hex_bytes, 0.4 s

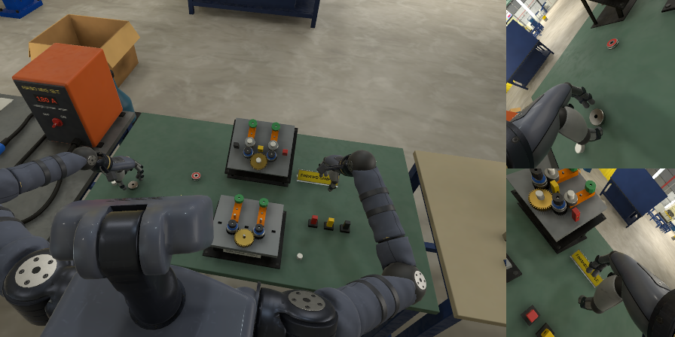R 282 805 682, 0 100 0, -20 0 98, 48, tips 15 15 124, 24 78 126, 6 78 125, -10 40 65, -21 39 59. L -412 909 741, 0 100 0, -63 0 -77, 48, tips 15 -15 125, 23 -79 126, 6 -78 125, -10 -40 66, -21 -39 60. Base. Camera 938, 3 74 67, 100 -4 0

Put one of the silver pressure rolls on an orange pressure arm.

8008008008008008007F08008008008008008008008008008008008008008008007FD7F68928008008007E7800800800800800800800800800800800800800800800800800800
